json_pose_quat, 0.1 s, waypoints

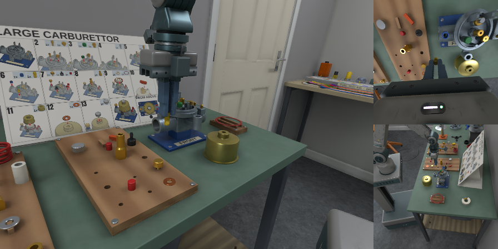R 497 -133 101, 0 0 -100, -31 -95 0, 10. Camera 236 237 243, 46 -81 -36, -85 -52 7
{"arm": {"position": [0.497, -0.133, 0.101], "rotation": [0.000, 0.988, -0.156, 0.001], "gripper": 0.010}}

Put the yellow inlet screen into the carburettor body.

{"arm": {"position": [0.478, -0.188, 0.119], "rotation": [-0.001, 0.988, -0.154, 0.002], "gripper": 0.007}}
